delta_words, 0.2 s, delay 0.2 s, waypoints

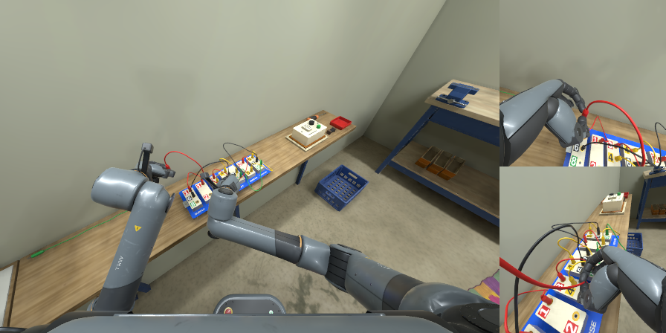R -121 550 404, -58 69 43, 70 15 70, 0, tips 15 37 107, 24 45 105, 6 45 64, -14 42 57. L -265 414 358, 41 70 58, 89 -16 -43, 0, tips 17 -35 108, 25 -56 110, 6 -45 63, -14 -43 57. Base. Head 0 48. Camera 624, 0 74 67, 100 0 0

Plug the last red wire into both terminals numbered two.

R right 1 down 18 away 3 tipnear 1 tipright 1t504512494i499493496m500500500r500499500 L down 1 away 3 tipaway 0t504487493i499512493m500500500r500501500 B500500500
